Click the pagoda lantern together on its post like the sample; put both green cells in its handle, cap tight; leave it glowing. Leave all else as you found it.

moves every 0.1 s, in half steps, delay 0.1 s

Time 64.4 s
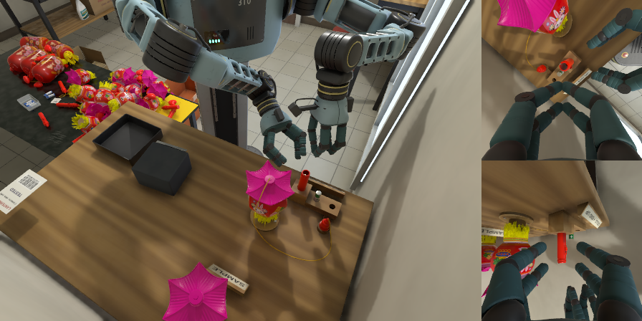C551 R535645366538544419591500542043t519470631i519529631m481529631r481471631e469572372 L551624354504596474482527595000t519508631i519494631m481495631r481508631e602590420

L511532475515526498500t500520500i500477500m500477500
L511534475515526498500
L511534475517528497500
L511534475518526499500i500498500
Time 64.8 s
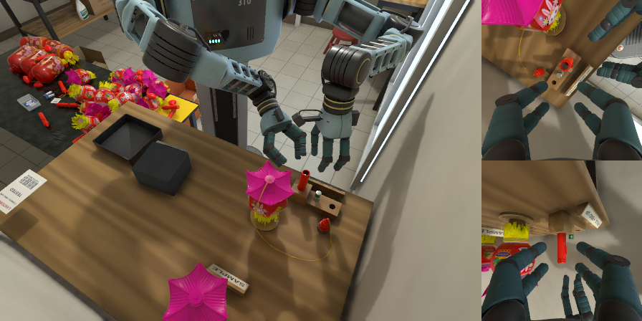C551 R535645366538544419591500542043t519470631i519529631m481529631r481471631e469572372 L553630350502598482496518598046t519531631i519470631m481470631r481530631e599591418

L511534475518528499500t500499500
L511534475516526500500t500499500
L511534475515526498500
L511534475515526498500m500501500
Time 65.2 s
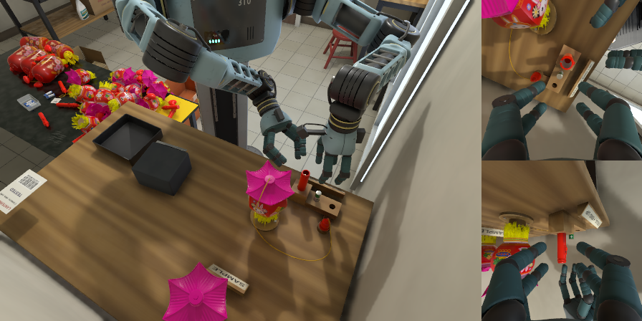C551 R535645366538544419591500542043t519470631i519529631m481529631r481471631e469572372 L555636346500600492511508599047t519531631i519468631m481468631r481531631e596592414

L510530476515526498500
L509522483
L504512491
L501504497502504499500
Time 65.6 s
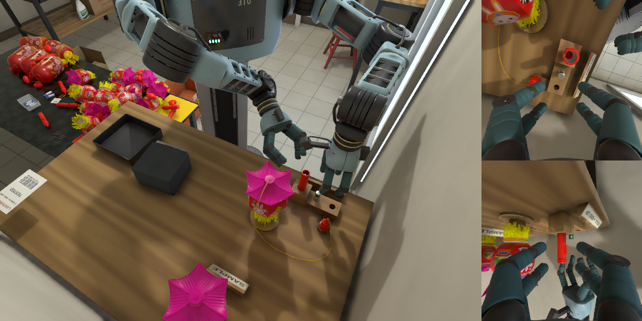C551 R535645366538544419591500542043t519470631i519529631m481529631r481471631e469572372 L557640343500600500523500597046t519531631i519468631m481469631r481531631e592592411

L498500501500502500500
hold
hold
L498516501t500495500i500505500m500505500r500495500
L498534501
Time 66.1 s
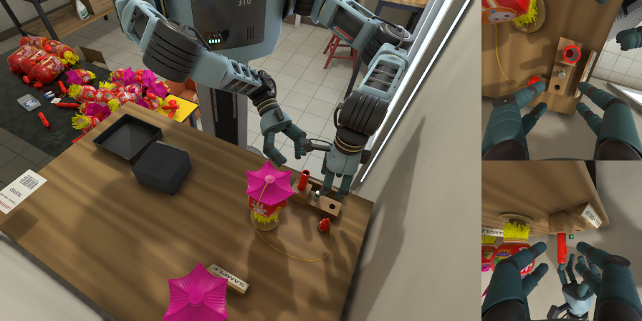C551 R535645366538544419591500542043t519470631i519529631m481529631r481471631e469572372 L557641343500600500524500597046t519531631i519469631m481469631r481531631e592592411

L497550504t500495500i500505500m500505500r500495500
L497556504t500495500i500506500m500505500r500494500
L497552504t500495500i500506500m500505500r500494500
L497546504t500495500i500506500m500505500r500494500
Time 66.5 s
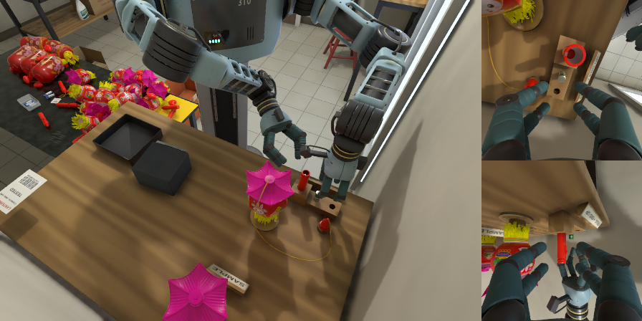C551 R535645366538544419591500542043t519470631i519529631m481529631r481471631e469572372 L557647343500600500524500597035t519525631i519474631m481474631r481526631e592594411

L497540504t500495500i500506500m500505500r500494500
L499536503t500495500i500506500m500505500r500494500
L499526503t500495500i500506500m500505500r500494500
Lt500495500i500506500m500505500r500494500
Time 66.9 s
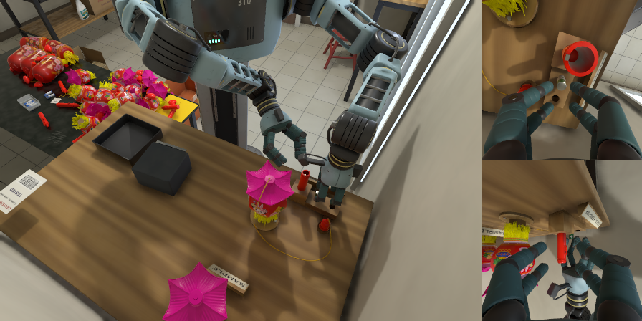C551 R535645366538544419591500542043t519470631i519529631m481529631r481471631e469572372 L557655343500600500524500597020t519518631i519482631m481481631r481518631e591598412

L497504502t500495500i500506500m500505500r500494500
Lt500495500i500506500m500505500r500494500
Lt500499500i500501500m500505500r500494500
Lt500501500m500505500r500494500
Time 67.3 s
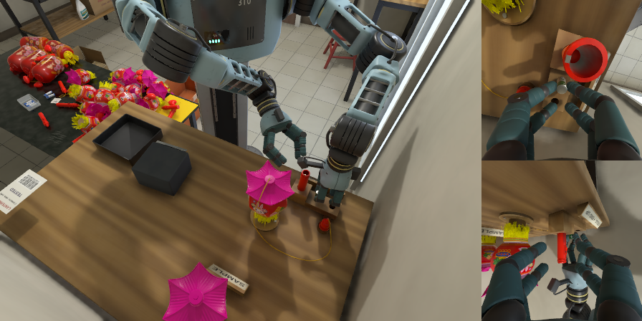C551 R535645366538544419591500542043t519470631i519529631m481529631r481471631e469572372 L557656343500600500524500597011t519513631i519486632m481487631r481511631e591598412

L498500501m500505500r500494500
L498498501m500505500
L498488501m500505500
L498474501t500498499i500503499m500501499r500498499
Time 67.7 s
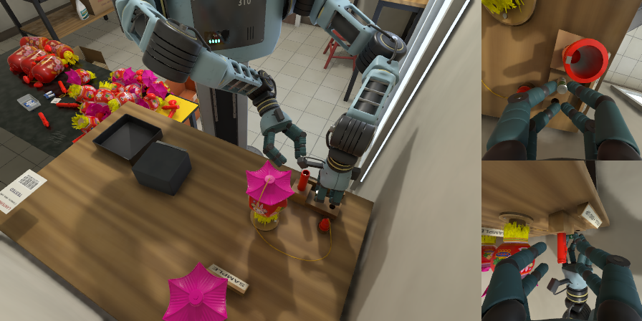C551 R535645366538544419591500542043t519470631i519529631m481529631r481471631e469572372 L557656343500600500524500597012t519515631i519486632m481491631r481506632e591598412

L498450501t500492497i500512495m500510495r500489494
L499430503t500486494i500521490m500518490r500480488
L499412503t500483492i500526486m500524486r500475484
L497400504
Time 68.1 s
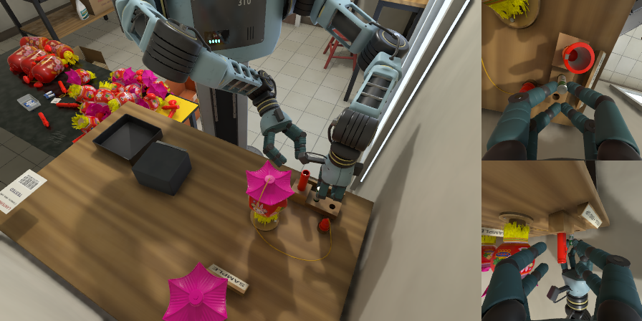C551 R535645366538544419591500542043t519470631i519529631m481529631r481471631e469572372 L557649343500600500524500597008t519512630i519488631m481493630r481504630e592594411

L494394506
L492394511500498500500
L487412521489484501500
L483434532481468504500
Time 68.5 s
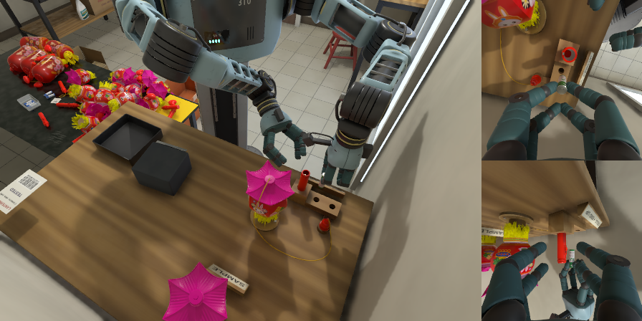C551 R535645366538544419591500542043t519470631i519529631m481529631r481471631e469572372 L557633344500600499524501597008t519512630i519488631m481493630r481504630e593588411

L479456544472454504500
L474470551467446502500
L472480552466446501500
L471484551468450500500
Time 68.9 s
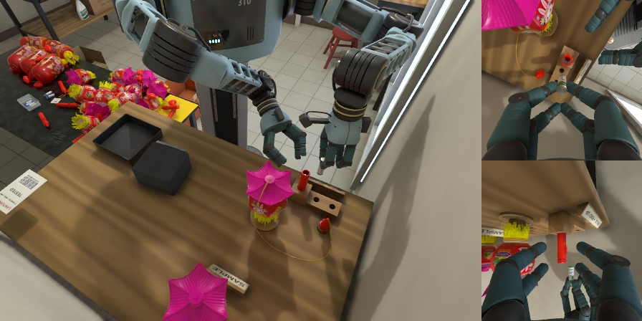C551 R535645366538544419591500542043t519470631i519529631m481529631r481471631e469572372 L554626350501599484500516599008t519512630i519488631m481493630r481504630e600588418

L478488535478464501500
hold
hold
L496500505
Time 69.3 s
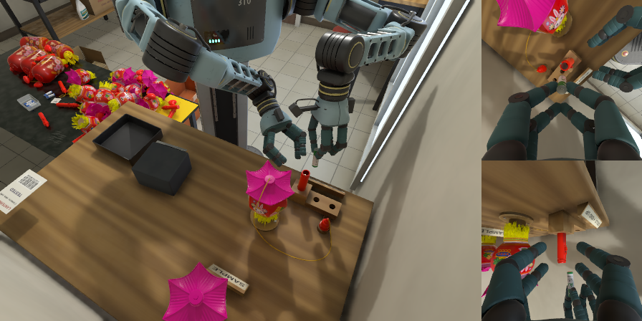C551 R535645366538544419591500542043t519470631i519529631m481529631r481471631e469572372 L551624354504596473482527595008t519512630i519488631m481493630r481504630e602588420

hold
hold
L483506498497500499500
L470514491
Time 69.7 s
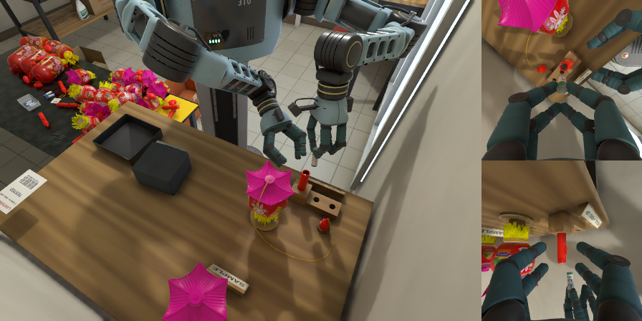C551 R535645366538544419591500542043t519470631i519529631m481529631r481471631e469572372 L550624355504596473481528594008t519512630i519488631m481493630r481504630e602589420

L467522491495500498500
L476524493
L485522497
L492518502
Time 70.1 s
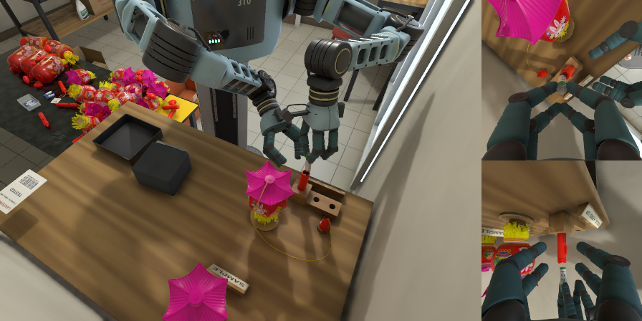C551 R535645366538544419591500542043t519470631i519529631m481529631r481471631e469572372 L547628353505596471481530594008t519512630i519488631m481493630r481504630e600590418

L495512503
L497508504
L498504505
L497504506503500501500
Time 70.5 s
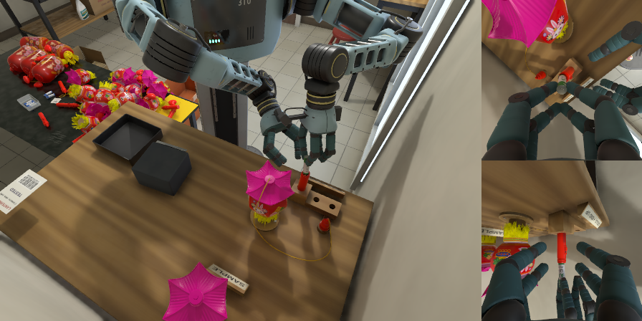C551 R535645366538544419591500542043t519470631i519529631m481529631r481471631e469572372 L546630353505595471481530594008t519512630i519488631m481493630r481504630e600591419

L497502504508500502500
L497502502513500502500
L498502497518500504500
L500502491524502505500
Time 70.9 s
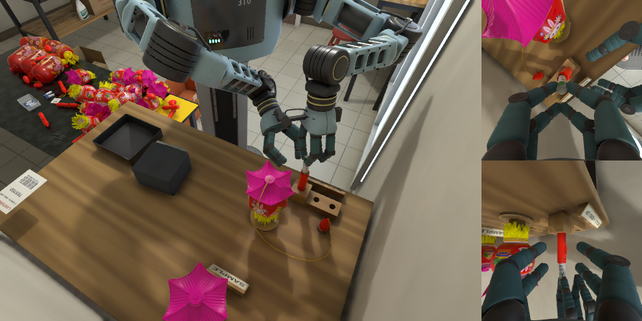C551 R535645366538544419591500542043t519470631i519529631m481529631r481471631e469572372 L546631354504597476481524595008t519512630i519488631m481493630r481504630e599591418

L501504486528500505500
L500506484528500505500
L500508484525500504500
L500508488523500503500
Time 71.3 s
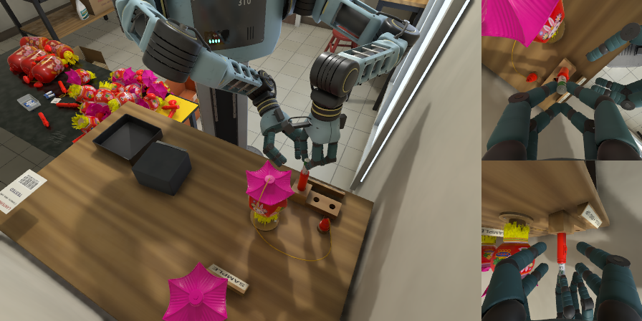C551 R535645366538544419591500542043t519470631i519529631m481529631r481471631e469572372 L547632351501600491481509598008t519512630i519488631m481493630r481504630e595591413

L501508493
L498508497i500526485
hold
hold
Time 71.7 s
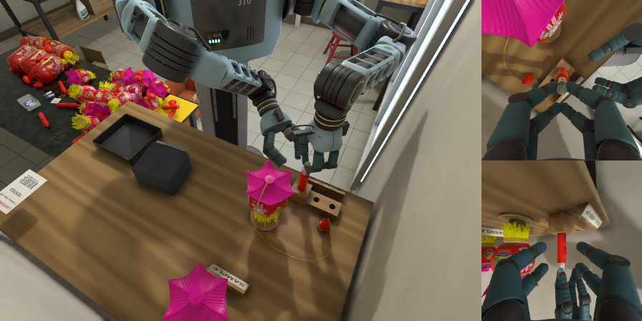C551 R535645366538544419591500542043t519470631i519529631m481529631r481471631e469572372 L547633350499600497481503598008t519512630i519488631m481493630r481504630e593591412

hold
hold
R509506488499512498500t500498500i500502500m500502500r500498500e504528500 Lt500492497i500514494m500512494r500488494
R520512478499524498500e511552503 L499496503t500499500i500499500m500499500r500500501e496506497
R528516468500532500500t500499500e519564510 Lt500502500i500498500m500498500r500502500
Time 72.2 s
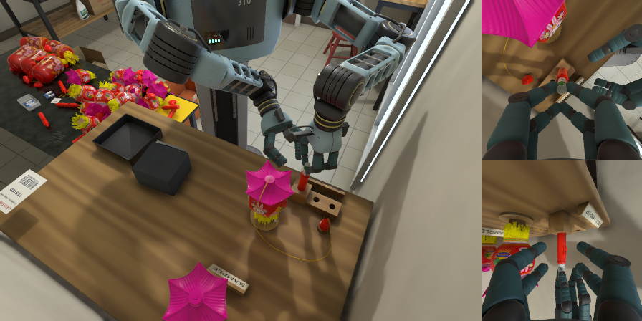C551 R536646364534544417592500538045t519469631i519530631m481530631r481470631e470575372 L547633350500600497481503598009t519513630i519487631m481492631r481504631e593591412

R530516467500534500500e521566513 L498490501t500504500i500496500m500496500r500504500
R521512477500526500500 L499466498t500511500i500491499m500488500r500516499
L500442496500496500500t500523500i500479499m500476500r500527500e492466486
L500444491502478499500t500517500i500483500r500524500e492458486
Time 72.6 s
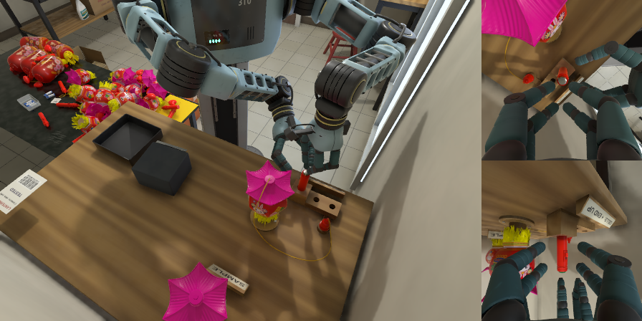C551 R540648360521544413597500524046t519469631i519531631m481531631r481469631e473584374 L547630350499600497480503598031t519525631i519477631m481481631r481518631e593590411

L499462487502456499500t500509500r500516500e490466487
L501486481502436499500
L503502477500426500500m500497500
L506512474500422500500
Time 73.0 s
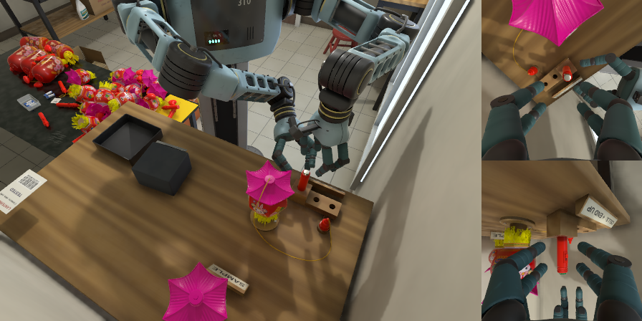C551 R540648360521544413597500523046t519469631i519531631m481531631r481469631e473584375 L548625347500600498454502589051t519534631i519467631m481467631r481533631e591586409

L506516474500422500500
L506518474500422500500
L506520474500422500500
L505520472500422500500
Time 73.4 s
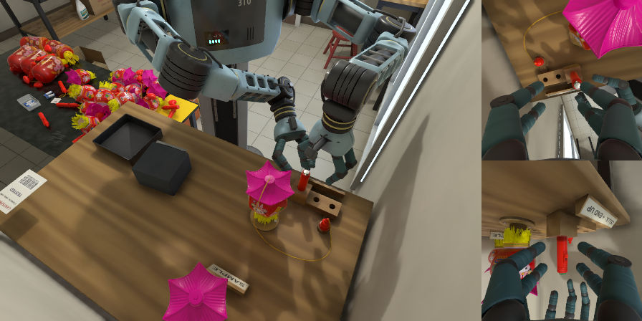C551 R540648360521544413597500523046t519469631i519531631m481531631r481469631e473584374 L549628343501600499422501562051t519534631i519466631m481466631r481534631e589586407

L505520472500422500500
L505520472500422500500
L506520474500422500500
L506520474500422500500
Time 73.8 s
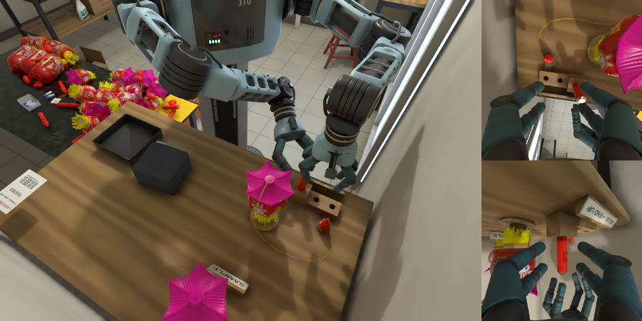C551 R540648360521544413597500523046t519469631i519531631m481531631r481469631e473584374 L550631339501600500405501530051t519534631i519466631m481466631r481534631e586587406

L506520474498422501500
L505518472498422501500
L505518472498422501500
L506520474500422500500
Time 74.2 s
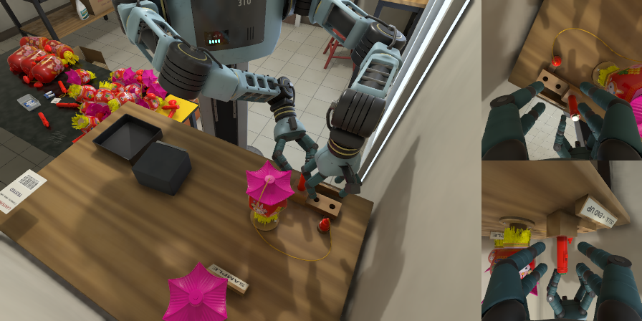C551 R540648360521544413597500523046t519469631i519531631m481531631r481469631e473584375 L551635334500600500401500483051t519534631i519466631m481466631r481534631e582589403

L504522475500426500500
L503534480500440500500
L501544486499456498500
L501540493
